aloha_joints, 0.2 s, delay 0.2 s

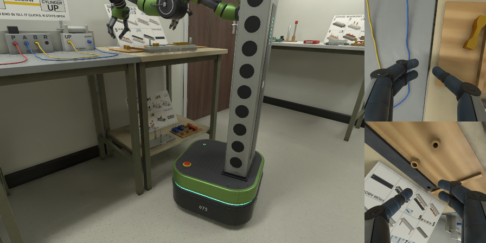R joints -10 -19 135 -45 -73 -105, 455 -249 995, 49 -4 -87, -44 85 -29, 45, tips 0 -31 146, 12 30 147, -12 31 147. L joints -2 12 101 37 -104 77, 578 140 939, 34 1 -94, -33 -94 -13, 24, tips 0 21 145, 12 -20 146, -12 -20 146. Torso joints 679. Base. Camera -309 1108 974, 42 -82 -39, -89 -46 1
[-0.040, 0.204, 1.765, 0.651, -1.813, 1.346, 0.19, 0.000, 0.021, 0.145, 0.012, -0.020, 0.146, -0.012, -0.020, 0.146, -0.175, -0.337, 2.358, -0.793, -1.281, -1.841, 0.35, 0.000, -0.031, 0.146, 0.012, 0.030, 0.147, -0.012, 0.031, 0.147, 0.679, 0.000, 0.000, 0.000]

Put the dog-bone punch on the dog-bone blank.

[-0.227, 0.536, 1.240, 0.655, -1.867, 1.386, 0.19, 0.000, 0.021, 0.145, 0.012, -0.020, 0.146, -0.012, -0.020, 0.146, -0.172, -0.341, 2.352, -0.797, -1.274, -1.831, 0.36, 0.000, -0.031, 0.146, 0.012, 0.030, 0.146, -0.012, 0.031, 0.147, 0.679, 0.000, 0.000, 0.000]
